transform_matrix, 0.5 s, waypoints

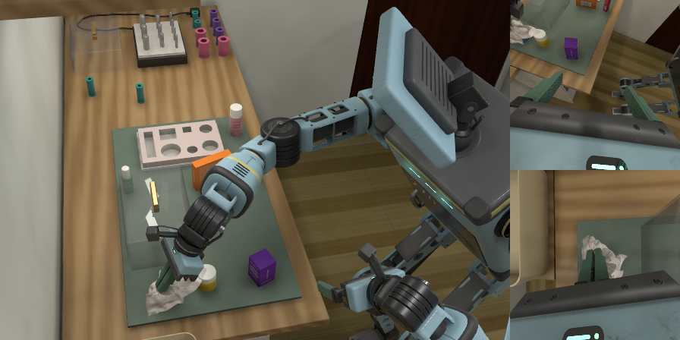R 788 -128 73, 50 -4 -86, -10 -100 -1, 3. L 485 119 206, -8 -75 -66, -99 12 -2, 110. Base. Camera 1017 597 1155, -38 -61 -70, -87 49 4
right matrix: 0.860 -0.098 0.501 0.788 -0.088 -0.995 -0.044 -0.128 0.503 -0.006 -0.864 0.073; gripper: 0.003
left matrix: -0.089 -0.993 -0.079 0.485 -0.651 0.118 -0.750 0.119 0.754 -0.015 -0.656 0.206; gripper: 0.110
base: 0.000 0.000 0.000

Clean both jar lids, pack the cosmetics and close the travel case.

right matrix: 0.861 -0.097 0.499 0.771 -0.087 -0.995 -0.044 -0.138 0.501 -0.005 -0.866 0.071; gripper: 0.005
left matrix: -0.089 -0.993 -0.079 0.485 -0.650 0.118 -0.750 0.119 0.754 -0.015 -0.656 0.206
